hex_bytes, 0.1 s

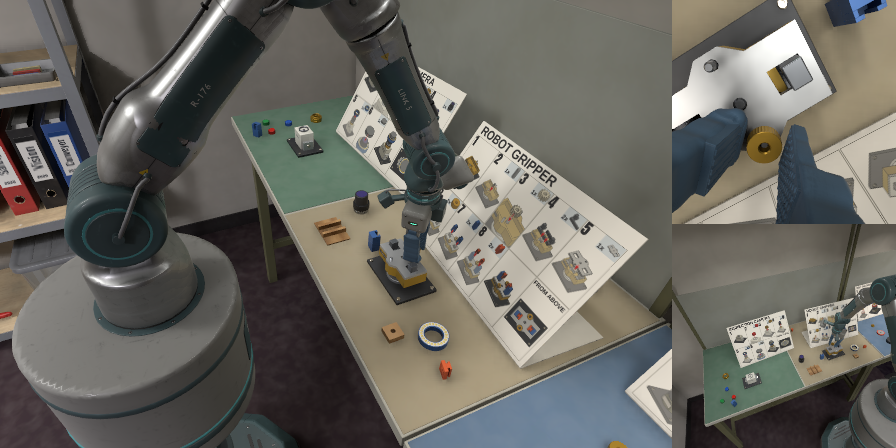R 172 634 703, 5 99 12, 41 -13 90, 27. Base. Camera 706, 0 63 77, 100 0 0

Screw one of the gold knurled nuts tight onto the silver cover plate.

81D7FB7F57F7865549B47800800800
